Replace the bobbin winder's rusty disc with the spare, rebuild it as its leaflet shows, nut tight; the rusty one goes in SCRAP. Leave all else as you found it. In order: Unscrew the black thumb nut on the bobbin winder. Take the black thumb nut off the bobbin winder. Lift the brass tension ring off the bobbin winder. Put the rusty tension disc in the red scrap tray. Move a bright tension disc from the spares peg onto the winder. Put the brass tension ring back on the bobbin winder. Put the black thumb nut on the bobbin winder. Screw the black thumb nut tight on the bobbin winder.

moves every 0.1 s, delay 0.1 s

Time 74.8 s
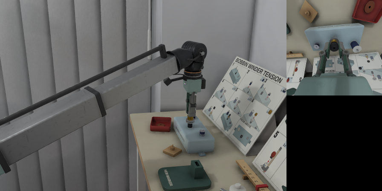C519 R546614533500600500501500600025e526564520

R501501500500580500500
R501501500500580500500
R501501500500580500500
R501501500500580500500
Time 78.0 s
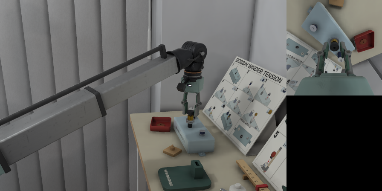C519 R546615533500600500409500541034e526564520

R499500500500421500500
R499500500500421500500
R499500500500420500500
R500500500500420500500
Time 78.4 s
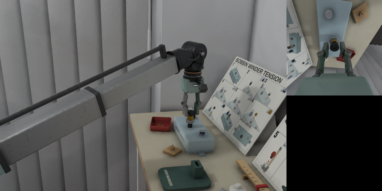C519 R546615533500600500408500460034e526564520

R500500500500421500500
R500500500500424500500
R500500500500431500500
R500500500500451500500
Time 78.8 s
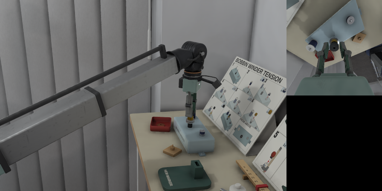C519 R546615533500600500467500405034e526564520

R500500500500471500500
hold
R500500500500496500466
hold
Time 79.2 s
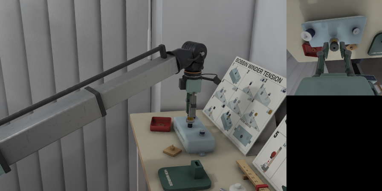C519 R546615533500600500510500400034e526564520

hold
hold
hold
hold
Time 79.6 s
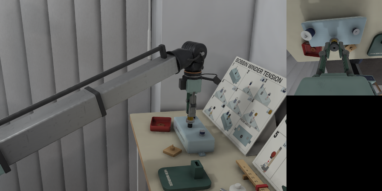C519 R546615533500600500511500401025e526564520

R500500500500522500500
R500500500500545500500
R500500500500565500500
R500500500500574500500
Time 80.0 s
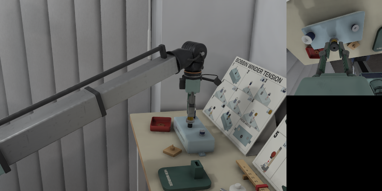C519 R546615533500600500486500401025e526564520

R500500500500577500500
R500500500500579500500
R500500500500579500500
R500500500500580500500
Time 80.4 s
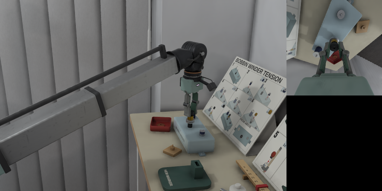C519 R546615533500600500419500442025e526564520

R500500500500580500500
R500500500500580500500
R500500500500579500500
R500500500500579500500
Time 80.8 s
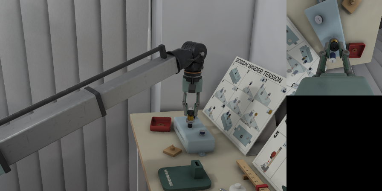C519 R546615533500600500402500522025e526564520

R500500500500579500500
R500500500500580500500
R500500500500580500500
R500500500500580500500
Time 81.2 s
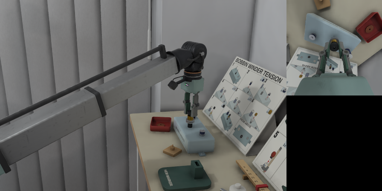C519 R546615533500600500450500587025e526564520

R500500500500580500500
R500500500500580500500
R500500500500580500500
R500500500500579500500
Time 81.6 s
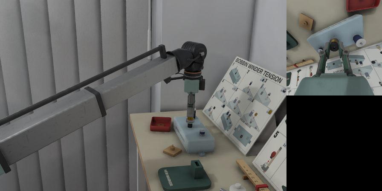C519 R546615533500600500532500595025e526564520

R500500500500579500500
R500500500500579500500
R500500500500580500500
R500500500500578500500
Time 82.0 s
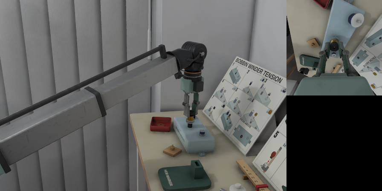C519 R546615533500600500592500540025e526564520

R500500500500570500500
R500500500500559500500
R500500500500542500500
R500500500500527500510
